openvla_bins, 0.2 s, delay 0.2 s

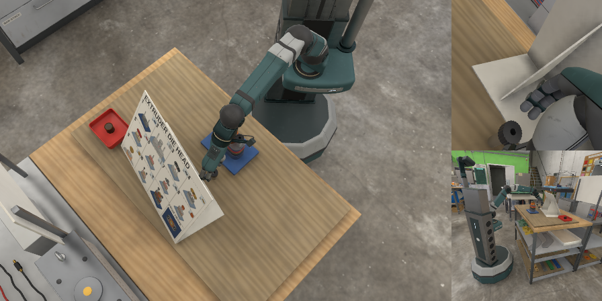R -41 69 1323, -1 39 92, -61 72 -32, 47, tips 15 16 125, 21 78 125, 4 78 125. Base. Camera 2137, 1 -39 -92

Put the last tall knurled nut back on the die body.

128 130 133 129 129 127 85 128 130 128 128 124 128 128 125 128 128 128 128
